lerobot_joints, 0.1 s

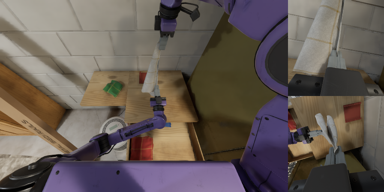R joints 157 -11 13 67 29 -92 -46, 572 -85 1303, 21 1 -98, 98 0 21, 6. L joints 27 1 109 87 -106 86 -114, 531 -83 1054, 95 4 31, 4 -100 1, 2. Torso joints 824. Base. Head 0 54. Camera 123 0 1530, 58 0 -81, 0 -100 0
{"right_j1.pos": 156.9, "right_j2.pos": -11.3, "right_j3.pos": 13.0, "right_j4.pos": 66.6, "right_j5.pos": 29.3, "right_j6.pos": -91.6, "right_j7.pos": -46.3, "right_grip.pos": 6, "left_j1.pos": 27.2, "left_j2.pos": 0.8, "left_j3.pos": 109.4, "left_j4.pos": 86.9, "left_j5.pos": -106.2, "left_j6.pos": 85.9, "left_j7.pos": -114.5, "left_grip.pos": 2, "t1.pos": 824.0, "forward.pos": 0.0, "left.pos": 0.0, "turn_left.pos": 0.0, "pan.pos": -0.1, "tilt.pos": 54.4}

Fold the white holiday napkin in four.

{"right_j1.pos": 156.9, "right_j2.pos": -11.3, "right_j3.pos": 13.0, "right_j4.pos": 66.6, "right_j5.pos": 29.3, "right_j6.pos": -91.6, "right_j7.pos": -46.3, "right_grip.pos": 4, "left_j1.pos": 27.2, "left_j2.pos": 0.8, "left_j3.pos": 109.4, "left_j4.pos": 86.9, "left_j5.pos": -106.2, "left_j6.pos": 85.9, "left_j7.pos": -114.5, "left_grip.pos": 0, "t1.pos": 824.0, "forward.pos": 0.0, "left.pos": 0.0, "turn_left.pos": 0.0, "pan.pos": -0.1, "tilt.pos": 54.2}
